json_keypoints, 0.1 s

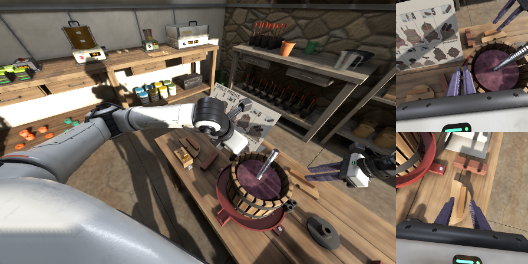R 610 -297 80, 17 45 -88, 94 -35 0, 44. L 488 34 232, 49 -29 -82, -50 -86 0, 7. Base. Camera 145 34 616, 65 30 -70, 42 -91 0
{"right": {"points": [590.0, -350.4, 185.7, 580.0, -285.5, 80.3, 639.8, -308.1, 80.1]}, "left": {"points": [429.0, 68.1, 330.7, 481.3, 22.0, 232.1, 494.9, 45.4, 232.1]}, "base": [0.0, 0.0, 0.000]}

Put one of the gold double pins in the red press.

{"right": {"points": [589.9, -350.3, 185.7, 579.9, -285.4, 80.4, 639.7, -308.1, 80.1]}, "left": {"points": [429.0, 68.3, 316.5, 477.0, 14.8, 218.0, 499.3, 52.9, 218.0]}, "base": [-0.1, 0.0, 0.000]}
